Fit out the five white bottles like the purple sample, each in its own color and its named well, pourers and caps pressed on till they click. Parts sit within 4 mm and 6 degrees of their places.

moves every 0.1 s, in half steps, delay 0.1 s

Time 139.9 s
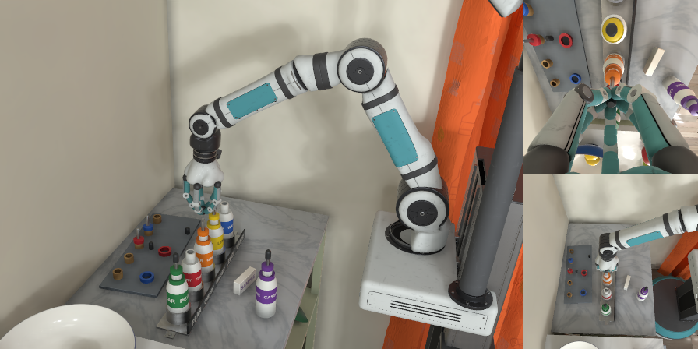C528 R465692562495600502535504406009t500489646i511496646m508511646r491511646l488496646e557584538

hold
R502506503
R502516503498500501500
R502518503
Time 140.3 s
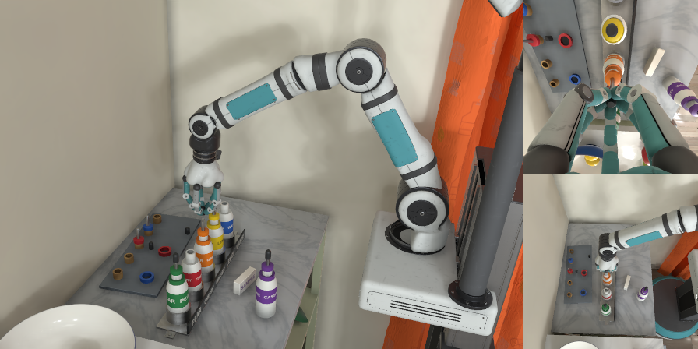C528 R465694562495600502535503406009t500489646i511496646m508511646r491511646l488496646e556584538

R501514502
R503514501
R503514501r511489491
R504514502
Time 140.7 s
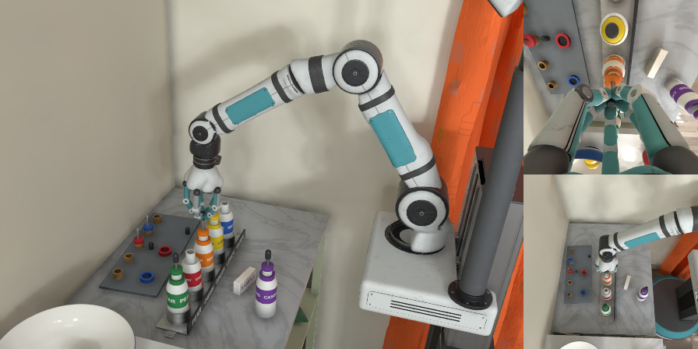C528 R465697562495600501535503406009t500489646i511496646m508511646r491511646l488496646e555585538

R504516502
R503518501
R503516501
R503512501
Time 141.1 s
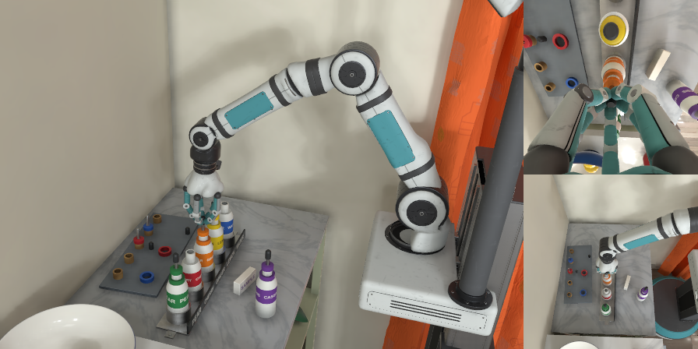C528 R465701562495600501535503406009t500489646i511496646m508511646r492511646l489496646e553586539

R503516501t500510494i486508491
R503514501
hold
R503514501i484505490r509488491l515505490
hold
Rt500507496i488504493m493490494r507491494l511503493
R503510501t500502499i496502498m498497498r503497498l504501498
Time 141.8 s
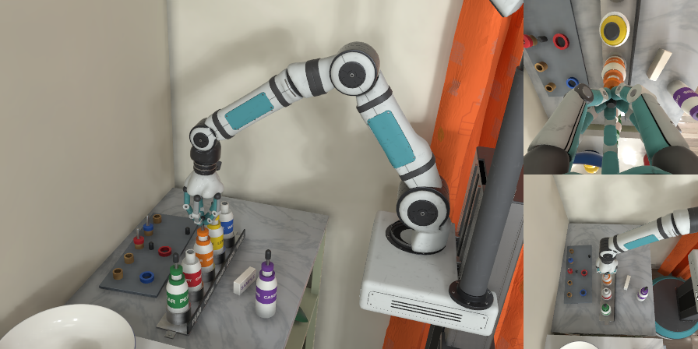C528 R465701562494600501535503406009t500489646i511496646m508511646r491510646l488497646e553586539

R503506501t500499500i501500500m500501500r500501500l500499500
R503504501m500501500
R503502501t500499500i501500500m500501500r500501500l500499500
R503498501t500499500i501500500m501500500r500501500l499500500
R506492501t500497500i503500500m502502500r499503500l497499500
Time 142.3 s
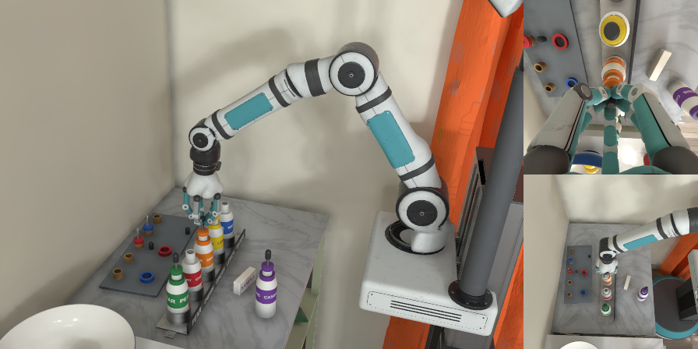C528 R465702562495600501535503406013t500487646i513495647m509513646r490512646l487496646e553586539

R506472501t500492500i508498500m504505500r496506500l492497500
R498450504t500489500i511497500m506508500r495508500l490496500
R478442518499498498500t500488500i512496500m507510500r493510500l489496500
R458452534499496498500t500489500i511496500m507510500r493510500l489496500
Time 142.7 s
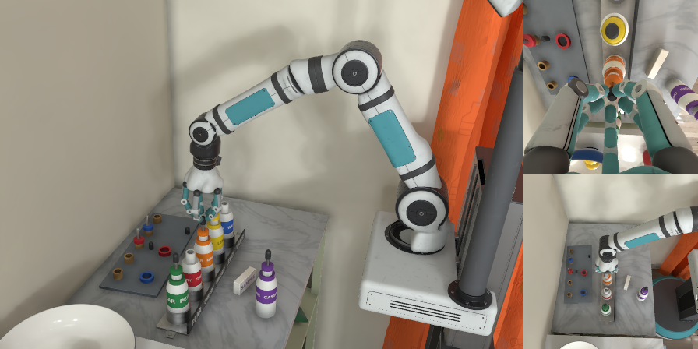C528 R465696563495600501535503406025t500480646i519494646m512517646r487517646l481494646e555585538

R441490548499492498500t500489500i511496500m507510500r493510500l489496500
R433530554499490496500t500489500i511496500m507510500r493510500l488496500
R431550555499490496500t500491500
R433556551501490497500m502503500r498503500
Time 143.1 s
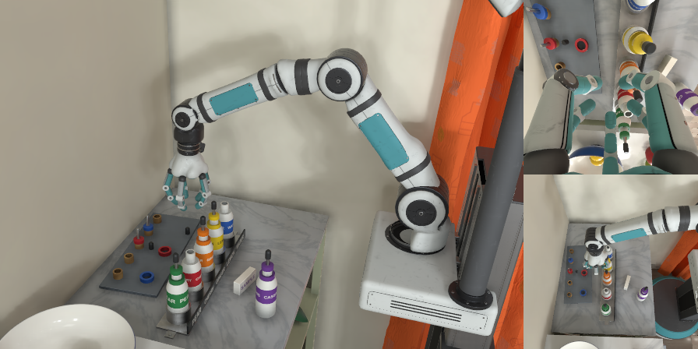C528 R452693572497600500540501408053t500466646i532489646m520528646r479528646l468489646e545593543

R438560548500492500500
R445568543500492500500i501500500
R455580536
R466590528500496500500
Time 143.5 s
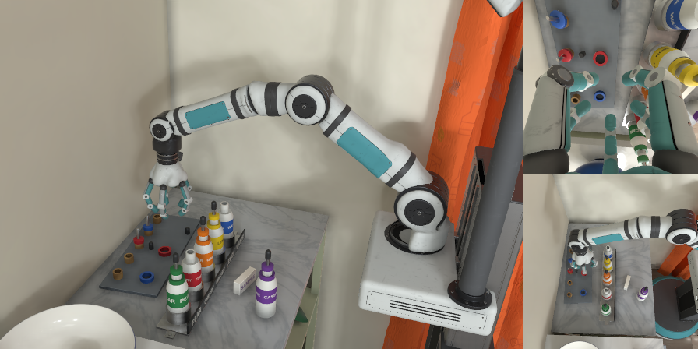C528 R438707582500600500546500411061t500461646i536488646m523531646r477531646l463488646e530612551

R481594515501498502500
R493590507
R498570501
R503548501
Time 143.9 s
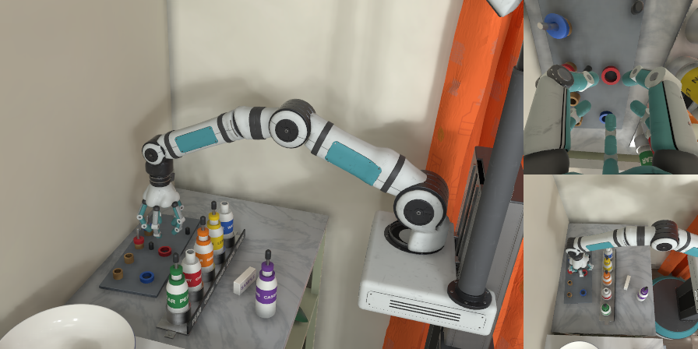C528 R433727586501600500547499412061t500461646i537488646m523531646r477531646l463488646e522627554

R503522501
R503506501
hold
hold
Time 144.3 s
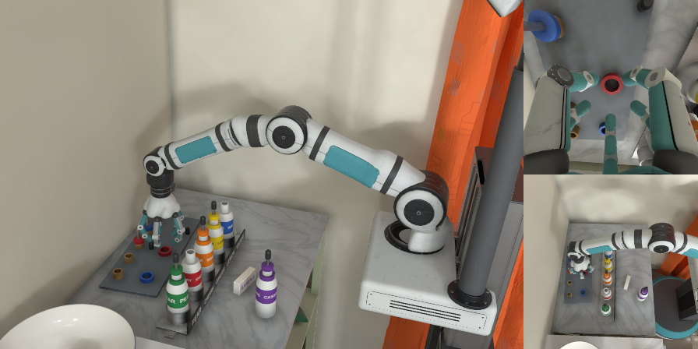C528 R433734586500600500547500412061t500461646i537488646m523531646r477531646l463488646e521630555

R502516499t500501500i499501500l501500500
R503534498t500504500i496502500m498497500r502497500l504501500
R503542498
R503536501t500504500i496501500m498497500r502497500l504502500
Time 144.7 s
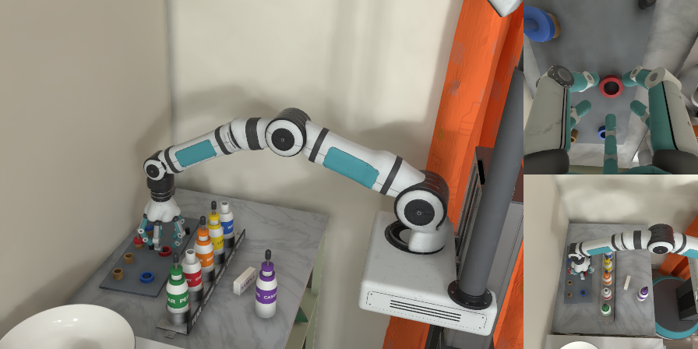C528 R433738586500600500547500412060t500462646i536489646m522531646r477531646l464488646e520633555

R504530499t500504500i495501500m498497500r502497500l504502500
R503518501t500504500m498497500r502497500l504502500
Rt500504500i496501500m498497500r502497500l504501500
R503500501t500504500i495502500m498497500r502497500l504501500
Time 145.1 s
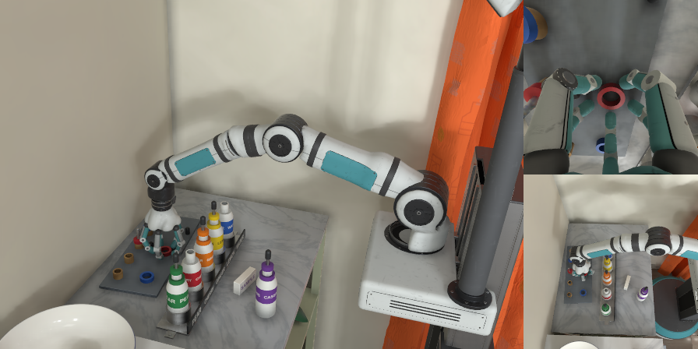C528 R433745586500600500547500412050t500467646i530490646m520527646r480527646l469490646e519636555

Rt500504500m498497500r502497500l504501500
Rt500504500i495502500m498497500r502497500l504501500
Rt500504500i495501500m498497500r502497500l504501500
Rt500504500i495501500m498497500r502497500l504501500
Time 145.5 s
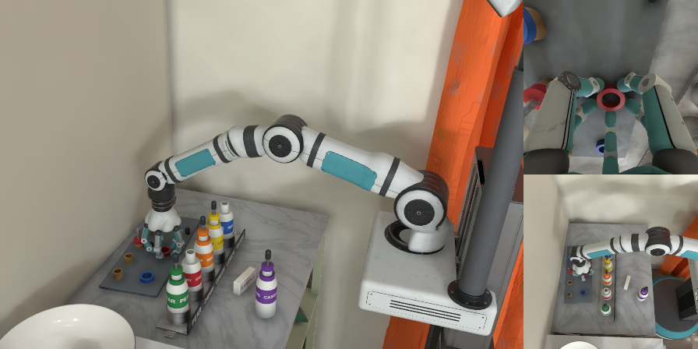C528 R433745586500600500547500412042t500472646i526492647m517524646r482524646l473491646e519636555

Rt500504500i498501500m498497500r502497500l501501500
Rt500499500i500500499m497497500r500501500l499500500
Rt500501499i496501498m499498499r502498499l504501499
Rt500506498i490503496m495494497r505493497l510503496
Rt500509497i488504495m494492496r507491496l513503495
Rm494492496l511503495
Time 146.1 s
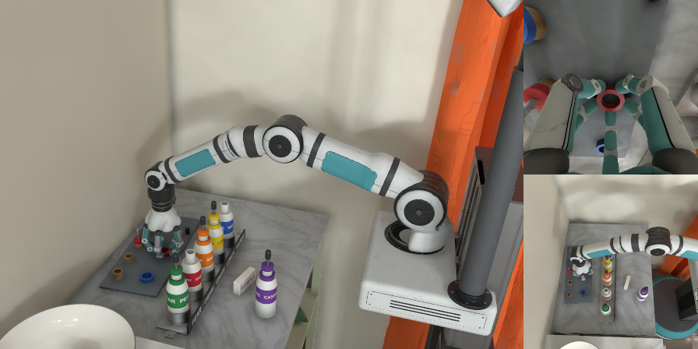C528 R433745586500600500547500412035t500476646i523493646m515521646r484522646l475492647e519636555

Rt500507497r506491496l511503495
Ri489503495m494492495r506491495l512503495
hold
Rt500507496i488503495r507491495
Rl513503494
R503494501t500508496i488504494m493492495r507491495
